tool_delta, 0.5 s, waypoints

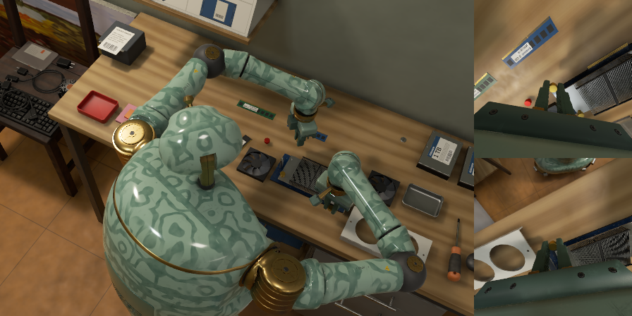R 299 1359 744, 0 100 1, -77 -1 63, 15. L 225 1359 980, -1 100 -1, 24 -1 -97, 15. Base. Camera 1419, 2 83 56, 100 -2 0

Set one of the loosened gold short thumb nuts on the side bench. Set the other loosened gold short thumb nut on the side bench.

R514498541501501606496 L509490541500500606496 B500500500
